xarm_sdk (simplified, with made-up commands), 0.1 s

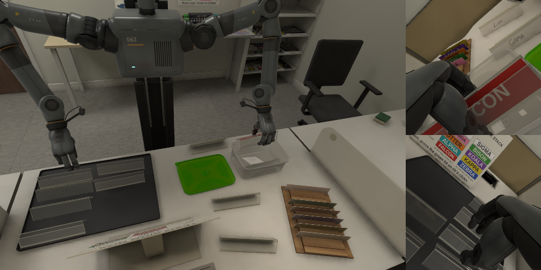R 386 -330 129, 0 1 -100, 99 16 0, 40, tips 16 19 123, 26 75 125, 6 75 124, -13 40 66. L 386 453 130, 0 1 -100, -99 -11 0, 46, tips 17 6 123, 24 -56 122, 6 -56 122, -13 -54 118. Base. Camera 1024 0 814, -71 20 -68, 21 98 7
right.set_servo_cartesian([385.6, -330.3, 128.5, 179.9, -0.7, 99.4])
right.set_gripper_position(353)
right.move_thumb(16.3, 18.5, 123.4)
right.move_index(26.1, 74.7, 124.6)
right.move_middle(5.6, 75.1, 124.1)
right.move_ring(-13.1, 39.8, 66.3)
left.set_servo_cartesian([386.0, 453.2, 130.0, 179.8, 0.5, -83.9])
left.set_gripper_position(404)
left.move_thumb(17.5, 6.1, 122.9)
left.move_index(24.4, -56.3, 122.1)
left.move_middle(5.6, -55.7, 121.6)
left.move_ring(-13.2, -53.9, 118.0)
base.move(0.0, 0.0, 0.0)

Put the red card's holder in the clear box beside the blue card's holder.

right.set_servo_cartesian([385.5, -330.3, 128.5, 179.9, -0.7, 99.4])
right.set_gripper_position(354)
right.move_thumb(16.4, 18.4, 123.4)
right.move_index(25.8, 74.7, 124.7)
right.move_middle(5.6, 75.0, 124.1)
right.move_ring(-13.2, 39.8, 66.4)
left.set_servo_cartesian([389.5, 453.9, 117.9, 181.8, 0.2, -84.9])
left.set_gripper_position(271)
left.move_thumb(16.1, -2.8, 123.8)
left.move_index(24.4, -51.1, 120.1)
left.move_middle(5.6, -50.9, 119.9)
left.move_ring(-13.3, -49.8, 116.2)
